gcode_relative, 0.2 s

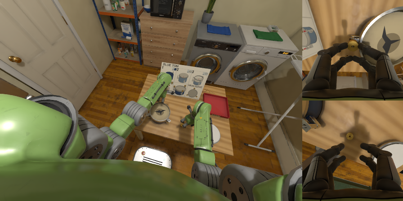R 399 -187 871, 0 0 -100, 47 -88 0, 37, tips 19 -27 146, 18 27 147, -18 26 147, -18 -27 147. L 559 52 873, 1 0 -100, -100 -1 -1, 21, tips 18 19 146, 18 -18 146, -18 -5 142, -18 7 142. Base. Camera 99 17 1615, 49 13 -86, 26 -97 0

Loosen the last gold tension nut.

T1 G91 G1 X0.0 Y0.0 Z0.0 A0.0 B0.0 C0.0 S37.2
T2 G91 G1 X-7.0 Y-1.8 Z0.0 A0.1 B0.1 C25.4 S5.9
